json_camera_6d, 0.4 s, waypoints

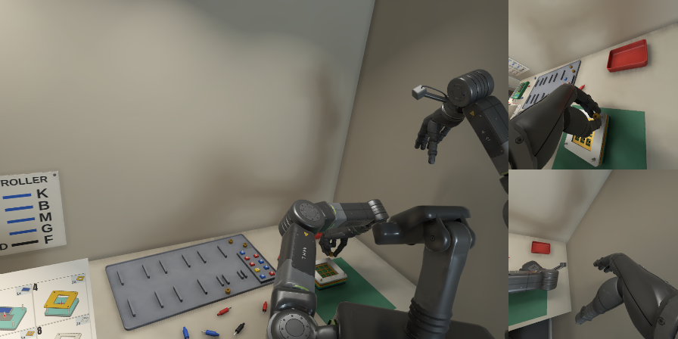R 466 -48 1008, -10 91 40, 14 -38 91, 96, tips 15 -12 123, 21 106 124, 4 106 125, -13 107 122, -28 104 102. L 265 282 1268, -10 91 39, 89 26 -38, 7, tips 15 -34 124, 24 -56 126, 6 -56 125, -10 -43 56, -22 -42 51. Base. Camera 1599, 10 -91 -39
{"right": {"position": [0.466, -0.048, 1.008], "rotation": [-0.985, -0.150, 0.090, 0.142, -0.381, 0.914], "gripper": 0.096, "thumb": [0.015, -0.012, 0.123], "index": [0.021, 0.106, 0.124], "middle": [0.004, 0.106, 0.125], "ring": [-0.013, 0.107, 0.122], "little": [-0.028, 0.104, 0.102]}, "left": {"position": [0.265, 0.282, 1.268], "rotation": [0.452, -0.309, 0.837, 0.886, 0.264, -0.381], "gripper": 0.007, "thumb": [0.015, -0.034, 0.124], "index": [0.024, -0.056, 0.126], "middle": [0.006, -0.056, 0.125], "ring": [-0.010, -0.043, 0.056], "little": [-0.022, -0.042, 0.051]}, "base": [0.000, 0.000, 0.000]}

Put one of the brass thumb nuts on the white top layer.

{"right": {"position": [0.466, -0.048, 1.008], "rotation": [-0.986, -0.146, 0.085, 0.135, -0.377, 0.916], "gripper": 0.096, "thumb": [0.015, -0.012, 0.123], "index": [0.021, 0.106, 0.124], "middle": [0.004, 0.106, 0.125], "ring": [-0.013, 0.107, 0.122], "little": [-0.028, 0.104, 0.102]}, "left": {"position": [0.263, 0.282, 1.269], "rotation": [0.460, -0.308, 0.833, 0.882, 0.267, -0.389], "gripper": 0.000, "thumb": [0.017, -0.046, 0.121], "index": [0.022, -0.047, 0.123], "middle": [0.006, -0.051, 0.123], "ring": [-0.010, -0.044, 0.056], "little": [-0.022, -0.042, 0.051]}, "base": [-0.001, 0.000, 0.000]}
